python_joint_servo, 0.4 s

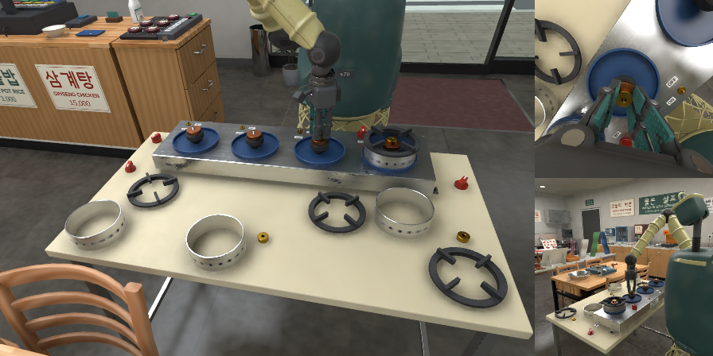R joints 143 22 42 132 -58 -48 143, 503 -49 147, -1 0 -100, -92 -39 1, 23. Torso joints 525. Base. Camera 1365 29 665, -75 -22 -62, -23 97 -6
arm.servo_j([2.495, 0.391, 0.739, 2.306, -1.008, -0.840, 2.489])
arm.gripper.move(0.023)
torso.move(0.525)
base.move(0.000, 0.000, 0.000)

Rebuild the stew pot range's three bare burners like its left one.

arm.servo_j([2.524, 0.360, 0.711, 2.306, -0.982, -0.811, 2.631])
arm.gripper.move(0.000)
